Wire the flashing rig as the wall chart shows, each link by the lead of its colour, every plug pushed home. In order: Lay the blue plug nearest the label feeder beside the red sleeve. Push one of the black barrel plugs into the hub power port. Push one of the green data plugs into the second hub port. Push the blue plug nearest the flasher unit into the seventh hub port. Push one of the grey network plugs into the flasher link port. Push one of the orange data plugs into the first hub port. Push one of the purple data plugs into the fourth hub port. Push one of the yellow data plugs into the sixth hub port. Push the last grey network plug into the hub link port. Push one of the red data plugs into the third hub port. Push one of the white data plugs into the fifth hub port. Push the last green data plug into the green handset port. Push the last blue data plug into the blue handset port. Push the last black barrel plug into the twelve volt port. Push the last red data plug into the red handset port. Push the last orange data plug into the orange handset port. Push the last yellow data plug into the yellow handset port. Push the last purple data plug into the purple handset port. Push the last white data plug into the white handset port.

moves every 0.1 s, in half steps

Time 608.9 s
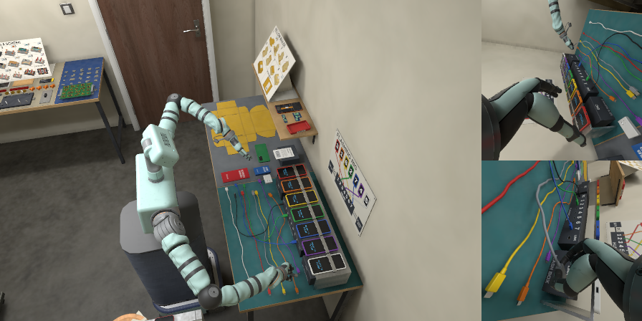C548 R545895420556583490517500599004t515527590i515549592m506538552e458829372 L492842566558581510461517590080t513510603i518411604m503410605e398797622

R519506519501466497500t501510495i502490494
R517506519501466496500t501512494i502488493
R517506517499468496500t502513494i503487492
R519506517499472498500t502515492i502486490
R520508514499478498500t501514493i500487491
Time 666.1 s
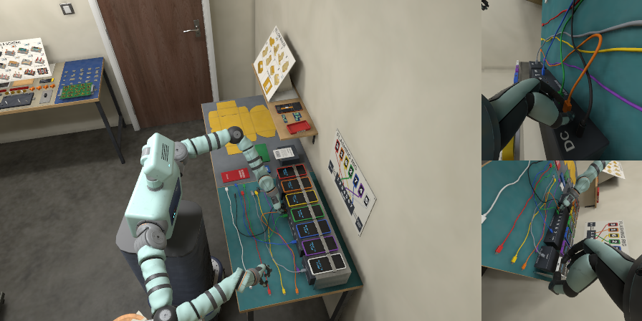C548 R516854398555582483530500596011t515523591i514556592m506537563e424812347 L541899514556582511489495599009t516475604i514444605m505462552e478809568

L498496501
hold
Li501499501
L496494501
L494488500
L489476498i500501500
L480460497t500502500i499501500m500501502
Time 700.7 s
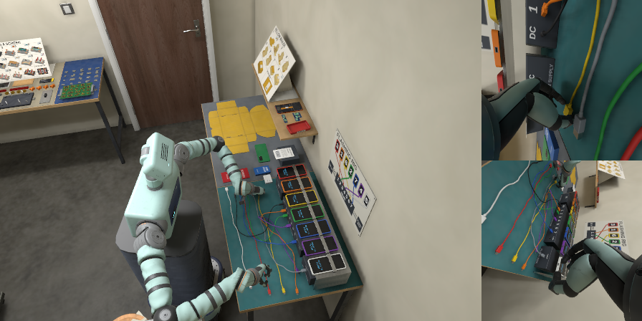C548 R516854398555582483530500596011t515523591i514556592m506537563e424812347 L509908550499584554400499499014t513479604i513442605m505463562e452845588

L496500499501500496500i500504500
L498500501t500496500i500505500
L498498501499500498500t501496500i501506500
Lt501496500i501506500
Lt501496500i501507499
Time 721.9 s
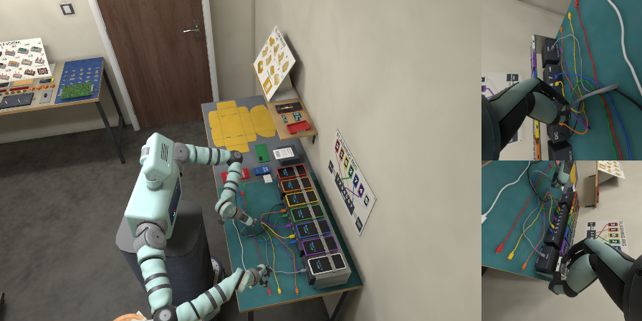C548 R516855398555582483530500596011t515523591i514556592m506537563e424812347 L500885485533583544420499561001t509470604i515450605m506462553e477838554

L561496438497536499500t507480492e524458477
L566498440498538501500e518462479
L570498441496538501500e515468478
L570498441496536499500e512472474
L569500444497536499500
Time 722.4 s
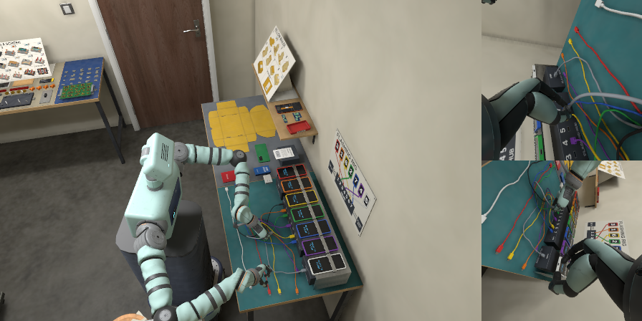C548 R516854398555582483530500596011t515523591i514556592m506537563e424812347 L519885466546584530446499584002t510471604i513450605m506462552e482829546

L570500445497536499500
L568506452497534499500
L565514462497532499500
L561522474499528496500
L558528484498522494500
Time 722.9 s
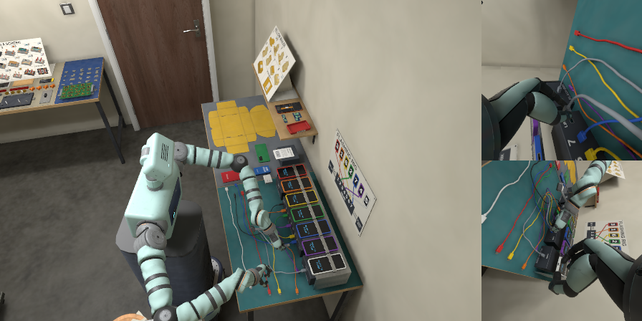C548 R516855398555582483530500596011t515523591i514556592m506537563e424812347 L538890454554582516473499596002t511471605i513450605m506462552e484826535

L549532493498516494500
L538532499499512496500
L527526503499506498500
L517518507499502498500
L510510505
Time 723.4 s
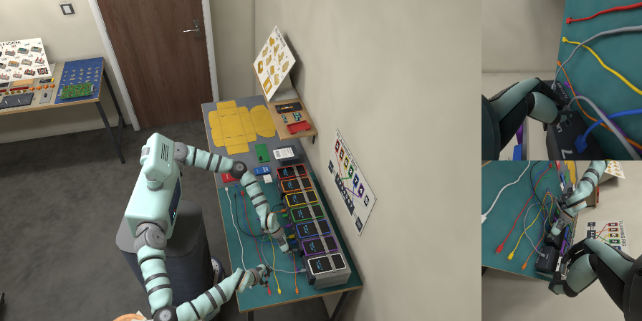C548 R516855398555582483530500596011t515523591i514556592m506537563e424812347 L547898453557581512481500598002t511471605i513450605m506462552e482829527

L504504505t505484495i503514495
Lt504490497i501509497
hold
Lt503489497
hold
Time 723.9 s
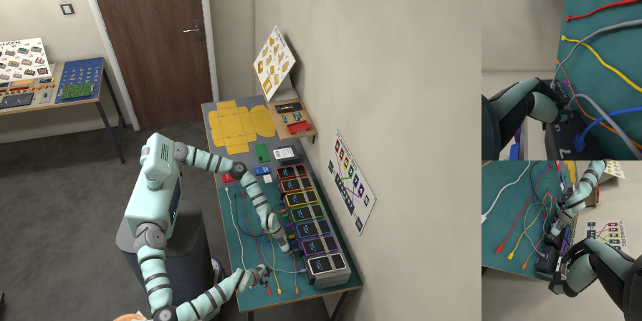C548 R516855398555582483530500596011t515523591i514556592m506537563e424812347 L547898453558581511481500598003t513471605i513450606m506462552e482829526

hold
hold
hold
hold
L497498503499502503500
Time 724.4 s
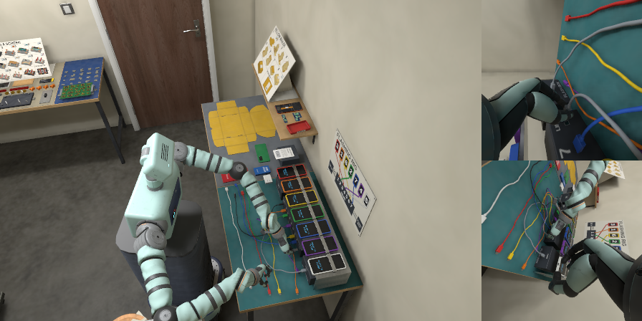C548 R516855398555582483530500596011t515523591i514556592m506537563e424812347 L547898453557581511481500598003t513471605i513450606m506462552e482829526

L499498504498502507500t501489497i502510497
L499498504496502512500
L500498506495500515500
L500496506494500513500
L498494505497500510500e500488489
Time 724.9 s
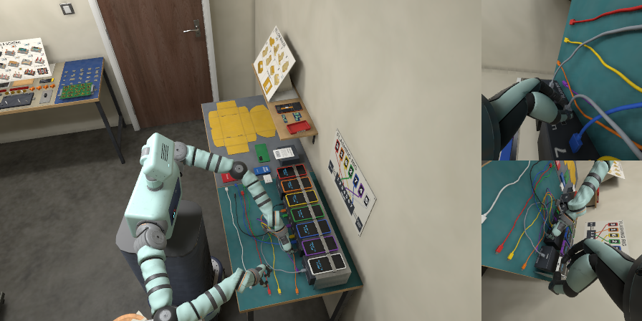C548 R516855398555582483530500596011t515523591i514556592m506537563e424812347 L548899454548587507482502598003t513471605i514449606m506462552e483825524

L497496503498500505500
hold
L494496502
hold
hold
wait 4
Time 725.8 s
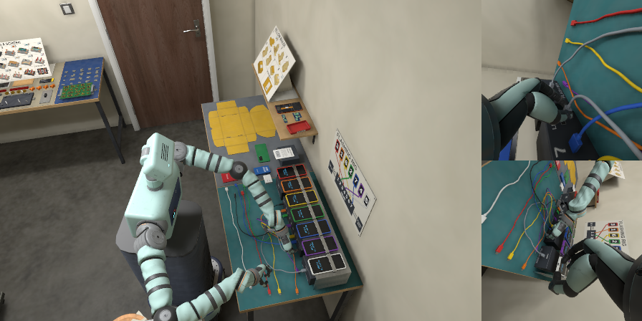C548 R516855398555582483530500596011t515523591i514556592m506537563e424812347 L548899454547588507482502598003t512471605i514449606m506462552e483825523

hold
hold
L495496504501498491500
L493496505501496485500
L495496504500496489500e501500504
L499496504
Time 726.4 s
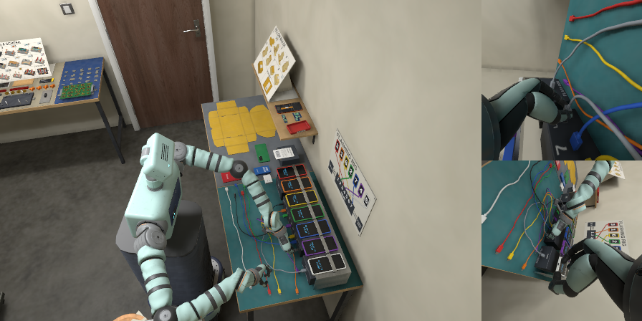C548 R516855398555582483530500596011t515523591i514556592m506537563e424812347 L548899454553584509480503598003t512471605i514450606m506462552e483824524

L501496504
L501496504500502500500
L499498504503504501500e498490482
L501496504505506502500e496488478
L499494504504504501500t501488496i501512496
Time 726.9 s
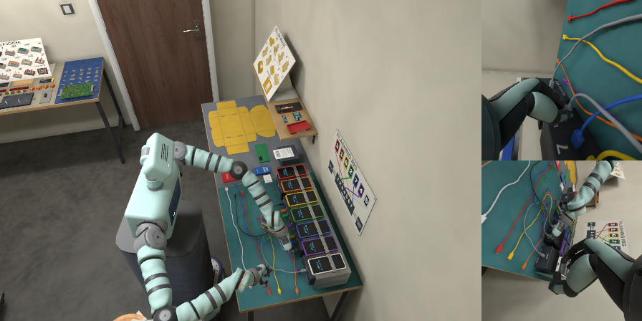C548 R515854398555582483530500596011t515523591i514556592m506537563e424812347 L549899454552585509483500599003t513471605i514450606m506462552e483821520

Lt500486495i501513495
Lt500484494i502515494
Lt501482493i503517493
Lt502477490i504521490
L499498504502502499500t503470485i506528485
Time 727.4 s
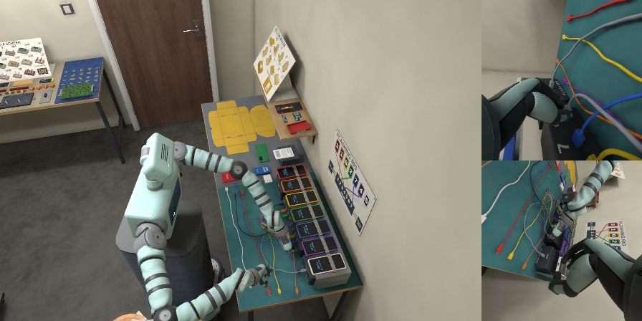C548 R516854398555582483530500596011t515523591i514556592m506537563e424812347 L550899455552585509483500599002t513471605i513450605m506462552e483821520

L499498504504506501500t503469485i506529484
L501496504506506500500
L502498506506506500500
L502498506504506501500
L503498508503504501500
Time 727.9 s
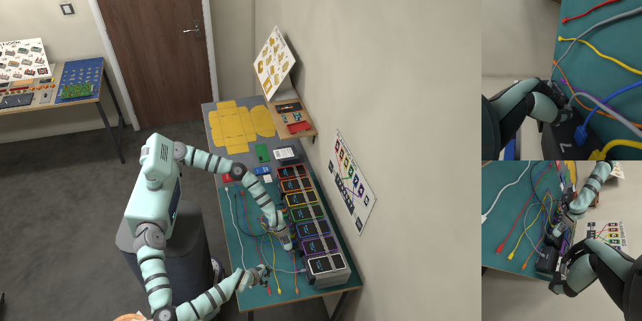C548 R515854398555582483530500596011t515523591i514556592m506537563e424812347 L550899455552585510489495599002t513471605i513451605m506462552e483823520

L503498508
hold
L503496508
L505496507
L505498509
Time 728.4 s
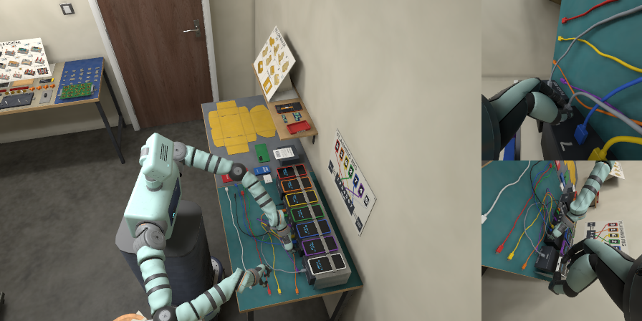C548 R515854398555582483530500596011t515523591i514556592m506537563e424812347 L551899455552585510490495599002t514471605i514451605m506462552e482825520

L505498509
L507498508
L507498508
L508498510t500470485
L510498509
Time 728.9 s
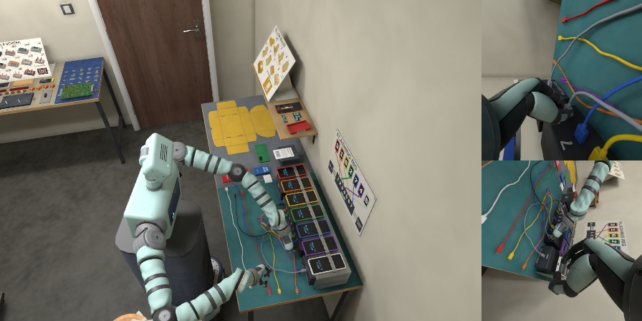C548 R515854398555582483530500596011t515523591i514556592m506537563e424812347 L551899455552585510490495599001t514470605i514451605m506462552e482826520

L510498509
L510498509
L512498510
hold
L512500510t502469484
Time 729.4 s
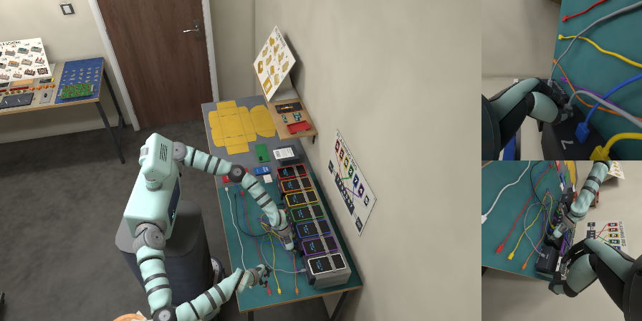C548 R515854398555582483530500596011t515523591i514556592m506537563e424813347 L552899455552585510490495599001t515470605i514450605m506462552e482827520

hold
L506498511
hold
hold
L501498508
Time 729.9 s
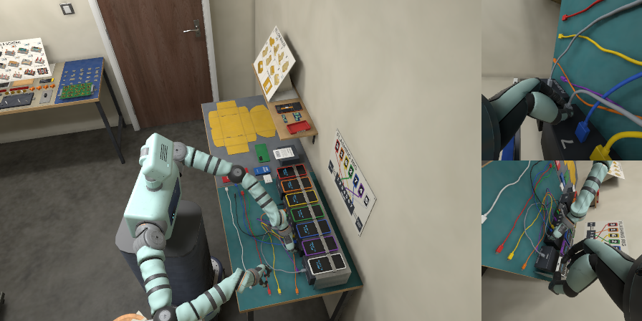C548 R515854398555582483530500596011t515523591i514556592m506537563e424812347 L552899455552585510490495599001t515470605i514450605m506462552e482828519

L494498508t501477490i504523490
Lt500492497i501508497
Lt501501500i501500500
Lt501502500i501500500
Lt501502500i500500499
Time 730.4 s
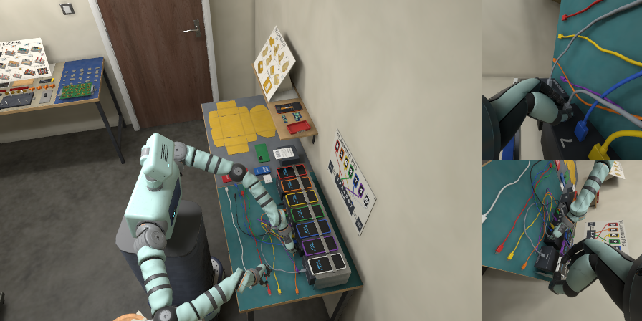C548 R516854398555582483530500596011t515523591i514556592m506537563e424812347 L552899456552585510489495599004t515471604i514446606m506462552e482826520

Lt501503500i500500499
Lt500506500i500497499m500500501
Lt498505500i499497500m500501505
Li499498500
Lt498501500m500500505
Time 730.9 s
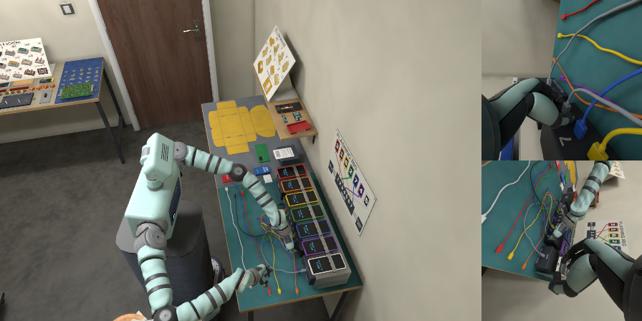C548 R516855398555582483530500596011t515523591i514556592m506537563e424812347 L552899456552585510489495599011t514477604i513443605m506463557e482826520

Li500502500
Lt499500500m499499503
hold
Lm500500502
L494496502
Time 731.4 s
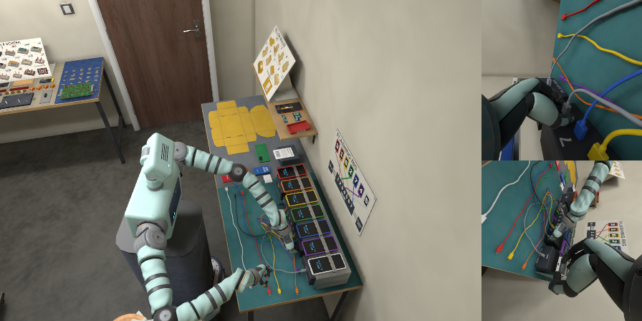C548 R516855398555582483530500596011t515523591i514556592m506537563e424812347 L552899456552585510489495599011t513477604i513444605m505462560e482826520

L494492502
L492486501m500501501
L485474499
L476458498e512438504
L463444498m500500501e512418509
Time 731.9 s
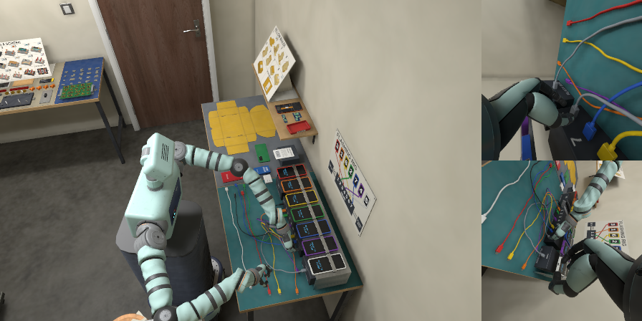C548 R516855398555582483530500596011t515523591i514556592m506537563e424812347 L549893455553584510489495599010t513477604i513445605m505463562e484817521

L446432496e511422524
L432428493
L419432488
L415438488
L414446486
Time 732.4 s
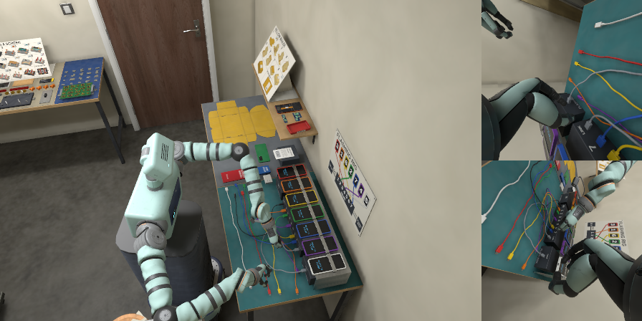C548 R516854398555582483530500596011t515523591i514556592m506537563e424812347 L530875452553584510489495599010t513477604i513445605m505463562e486801531

L426460488
L448472491
L470482494
L487492498
hold
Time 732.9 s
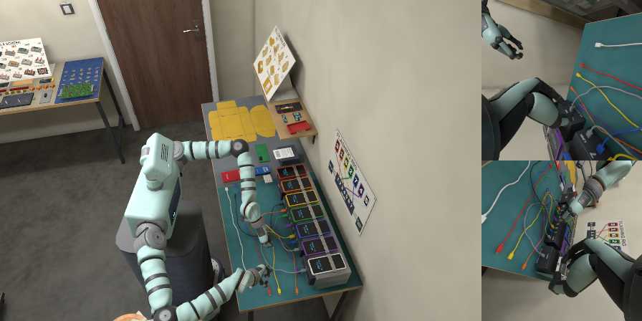C548 R516855398555582483530500596011t515523591i514556592m506537563e424812347 L520870450552585510489494599010t513477604i513445605m505463562e485797533

hold
L497496503
B498499505
B493498519
B487496533
B485494538
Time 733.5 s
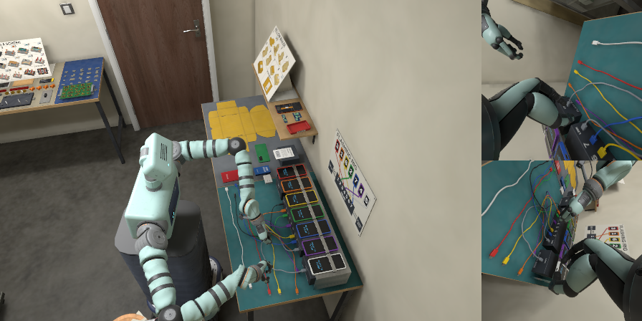C548 R517855404555582486524500597011t515523591i514556592m506537563e428812348 L519871456551585513484494599010t513477604i513445605m505463562e479797537

B488495532
B494498517
hold
hold
hold
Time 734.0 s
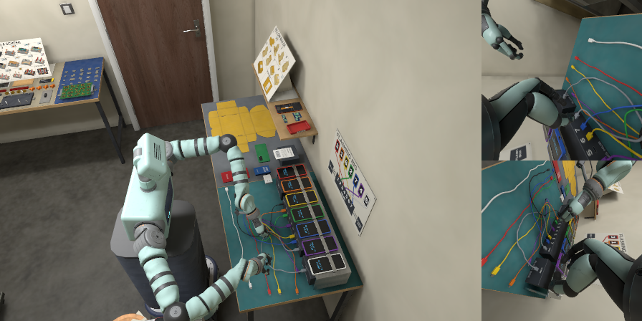C548 R518855411556582489518500598011t515523591i514556592m506537563e433813350 L516870463550585516478494597010t513477604i513445605m505463562e472797541

hold
hold
hold
hold
hold
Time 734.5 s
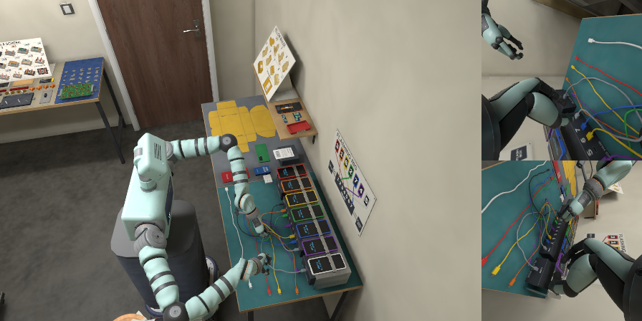C548 R517854411556582489518500598011t515523591i514556592m506537563e432812350 L516870463551585516478494597010t513477604i513445605m505463562e472797542

L497498510500496500500
L492498520500492500500
L486498533499484498500
L479500543499478498500t500499500i500501500
L477500555501472497500
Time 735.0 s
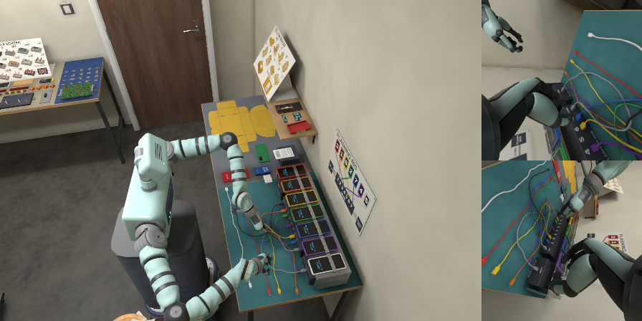C548 R518855411556582489518500598011t515523591i514556592m506537563e432812350 L513870470549584522467495594010t513477604i513445605m505463562e471798547

L477502566501466497500
L475504568500464500500i500501500
L475502568502464499500
L474502569502464499500t500496499i500505499m500500499e492494526
L474502569501464497500t499500500i500501500m499500500e492494526
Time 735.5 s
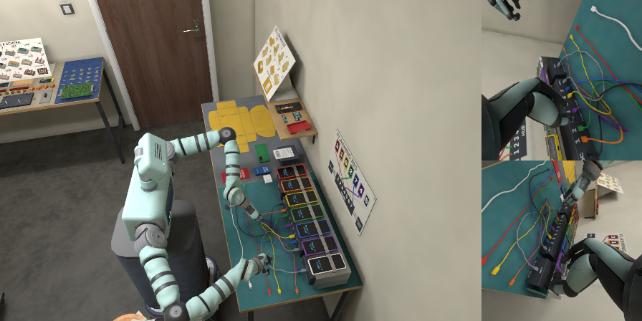C548 R518855411556582489518500598011t515523591i514556592m506537563e432812350 L507872488540584537438496578007t513475604i513447605m505463562e469798556

L474502569501464497500t500496499i500504499e492498524
L474504569502464499500t500500501i500499500m500500501e492498524
L476504570502464499500t500497499i500503499m501500500e492498524
L476504570502464499500t500500501i500499500e492500520
L476504570502464499500e492498518
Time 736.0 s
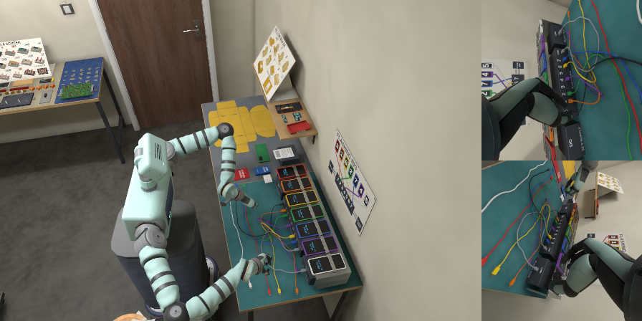C548 R518855411556582489518500598011t515523591i514556592m506537563e432813350 L500873508527583548415497553003t513472604i513450605m506463562e467798564

L476508570502464499500i500497501
L474514571502464499500i500499501
L474520571502464499500
L474526571501464497500
L474530571501464497500m499500500
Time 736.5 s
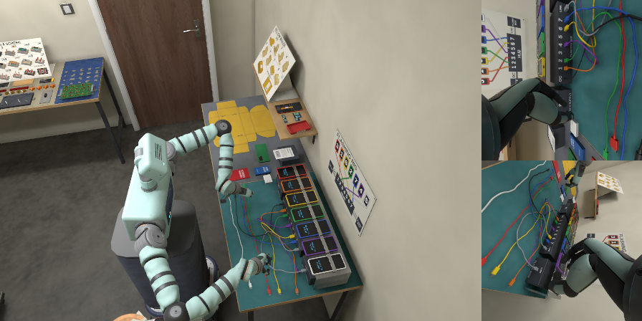C548 R518854411556582489518500598011t515523591i514556592m506537563e432812350 L493878527511583555403498522005t513473605i513448606m506463562e464800571

L477532572502464499500
L476532570502466499500
L478534563502468499500
L481538554502470499500
L486542539501474497500
